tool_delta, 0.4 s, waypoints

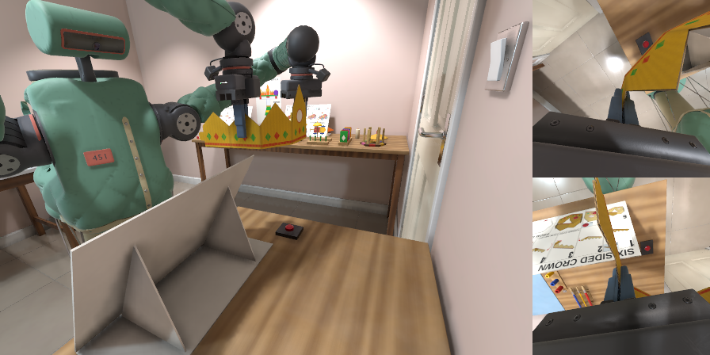R -59 91 557, 0 100 0, 41 0 91, 1. L 98 101 741, -2 100 7, -94 0 -35, 1. Base. Camera 423, -2 35 94, 100 6 0

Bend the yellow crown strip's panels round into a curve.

R520498500500500475499 L511482499501499524499 B500500500
